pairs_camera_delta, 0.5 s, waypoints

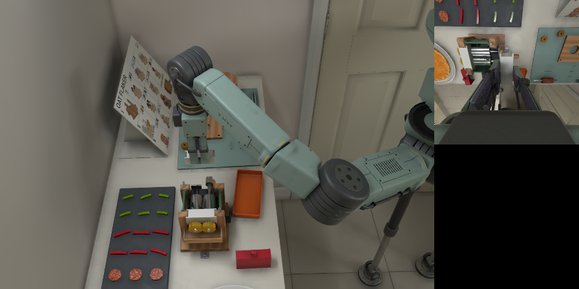R -42 17 1041, 5 68 73, -1 -73 68, 22. Camera 1728, -5 -69 -73

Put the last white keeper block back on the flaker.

position x=+3 y=+59 z=+7 rotation rx=-0.1 ry=+0.5 rz=+0.1 grip=-10
